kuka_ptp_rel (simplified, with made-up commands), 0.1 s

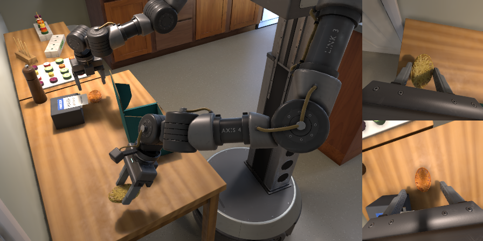R joints 36 0 -8 51 48 -85 44, 608 -318 75, 1 -15 -99, -100 -9 0, 86. L joints 32 29 -51 81 -30 -55 81, 607 242 75, 53 2 -85, 3 -100 0, 54. Torso joints 859. Base. Camera 625 727 707, -27 -71 -65, -93 37 -2

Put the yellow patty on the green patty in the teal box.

R: PTP_REL {A1 -0.10, A2 0.05, A3 -0.18, A4 0.26, A5 0.18, A6 -0.17, A7 -0.06}
L: PTP_REL {A1 -1.00, A2 1.30, A3 -0.30, A4 3.61, A5 0.52, A6 -1.33, A7 0.15}
L: GRIP(50.3)
